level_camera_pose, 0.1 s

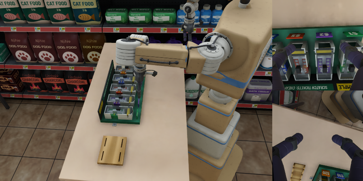R 264 874 1227, 0 100 0, 15 0 -99, 54, tips 0 -36 146, 0 35 146. L -34 924 889, -5 100 1, -11 1 -99, 84, tips 0 51 146, 0 -50 147. Base. Camera 1051, -4 72 69, 100 6 0
R566718557500600500515500401054t500500500i500500500 L492731472495600501489501401084t500500500i500500500 B500500500

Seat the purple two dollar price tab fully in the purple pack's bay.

Ri500501500 L497718480491600501489500401084
